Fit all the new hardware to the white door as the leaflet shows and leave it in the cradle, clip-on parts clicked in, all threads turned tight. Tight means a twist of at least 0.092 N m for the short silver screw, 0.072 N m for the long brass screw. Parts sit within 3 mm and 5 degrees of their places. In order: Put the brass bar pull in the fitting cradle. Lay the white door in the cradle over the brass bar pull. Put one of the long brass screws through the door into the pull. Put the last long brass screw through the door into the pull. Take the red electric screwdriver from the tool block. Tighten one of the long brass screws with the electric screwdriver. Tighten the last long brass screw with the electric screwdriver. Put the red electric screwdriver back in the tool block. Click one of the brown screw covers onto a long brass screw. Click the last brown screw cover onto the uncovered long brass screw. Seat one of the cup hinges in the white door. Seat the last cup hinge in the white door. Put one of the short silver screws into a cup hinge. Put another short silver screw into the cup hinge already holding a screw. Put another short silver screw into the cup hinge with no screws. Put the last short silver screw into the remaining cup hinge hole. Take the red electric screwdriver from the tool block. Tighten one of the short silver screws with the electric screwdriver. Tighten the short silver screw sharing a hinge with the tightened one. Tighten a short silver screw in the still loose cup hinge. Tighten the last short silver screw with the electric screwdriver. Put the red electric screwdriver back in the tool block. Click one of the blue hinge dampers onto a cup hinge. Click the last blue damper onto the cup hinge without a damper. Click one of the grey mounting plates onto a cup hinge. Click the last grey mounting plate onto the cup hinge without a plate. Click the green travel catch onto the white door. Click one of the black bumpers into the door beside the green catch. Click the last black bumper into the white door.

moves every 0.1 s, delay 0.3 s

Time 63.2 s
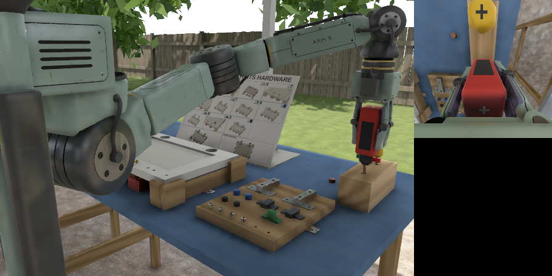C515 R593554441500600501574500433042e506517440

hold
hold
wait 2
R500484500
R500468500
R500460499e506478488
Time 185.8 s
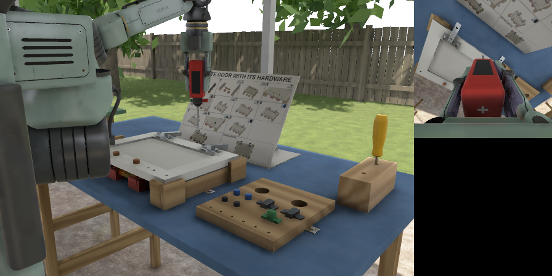C515 R490531512500600500599499485041e429505454

R459497528501494500500e501499500
R463500525501494500500e503499501
R475507518501496501500e500503501
R489514509e496506502
R496511503
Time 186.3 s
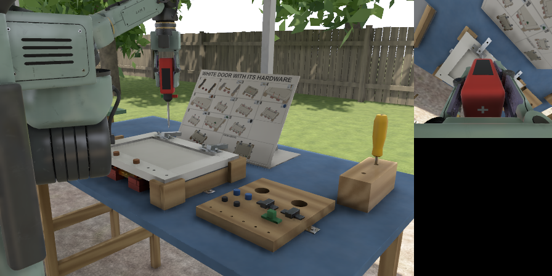C515 R465531528501600500600499499041e428505454

hold
hold
hold
hold
hold
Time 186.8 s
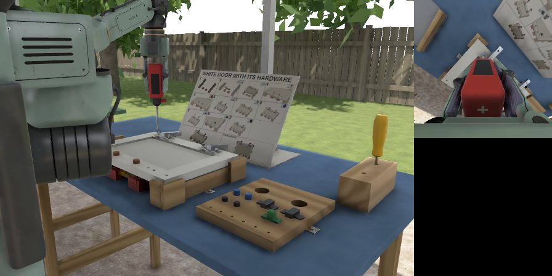C515 R461535531500600500600500500041e426507454

hold
R500499500
R500499500500499500500
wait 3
R500501499
R500504499
R500505499
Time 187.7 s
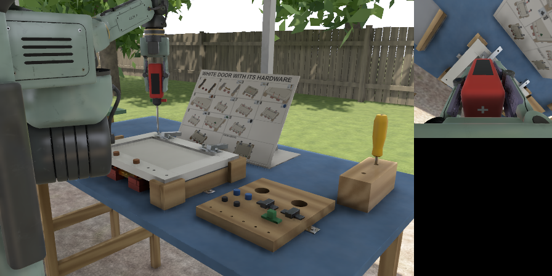C515 R462535531500600500600500501041e426507454

R499506500
R499507500
R499508501
R500509501
hold
